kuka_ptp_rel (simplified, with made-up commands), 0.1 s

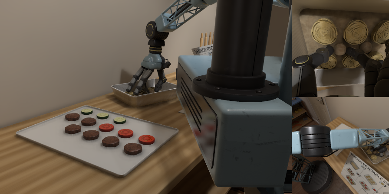R joints 1 76 38 54 -38 61 -93, 904 250 35, -5 7 -100, -57 82 8, 30, tips 0 -29 175, 30 111 168, 0 24 178, -30 111 167. Torso joints 644. Camera -340 304 398, 95 -2 -31, -2 -100 2

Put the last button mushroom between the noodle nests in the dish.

GRIP(26.7)
SET_thumb({thumb_x 0.0, thumb_y -1.1, thumb_z 0.1})
SET_middle({middle_x 0.0, middle_y 1.0, middle_z 0.0})
